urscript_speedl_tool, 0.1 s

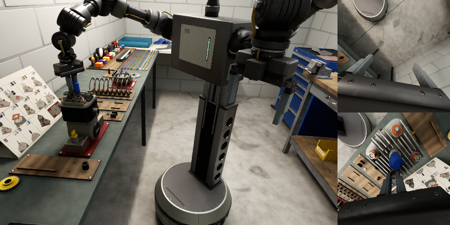R -404 379 858, 0 100 0, -53 0 -85, 12. L 203 215 427, 0 100 0, 63 0 -78, 110. Base. Camera 1442, 2 49 87, 100 -5 0

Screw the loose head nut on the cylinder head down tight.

speedl(in_tool([0.001, 0.000, 0.000, -0.03, -0.07, 2.16]), a=5) # right
rq_move(255) # right
speedl(in_tool([0.000, 0.000, 0.000, 0.00, 0.00, 0.00]), a=5) # left
rq_move(0) # left
set_base([0.000, 0.000, 0.00])
